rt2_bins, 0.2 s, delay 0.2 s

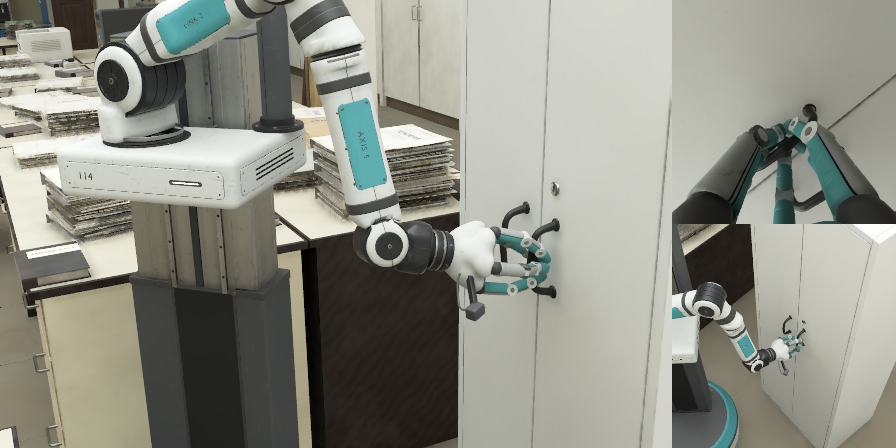R 17 644 1046, -53 81 -26, -84 -55 0, 7, tips 0 -8 148, 13 -5 149, 9 14 147, -5 8 148, -12 -4 148. Camera 1231 804 1529, -88 -35 -32, -36 93 -4

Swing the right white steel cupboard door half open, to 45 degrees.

0 134 123 128 127 127 132 255 128 130 126 128 128 125 127 126 127 131 125 126 128 128 124
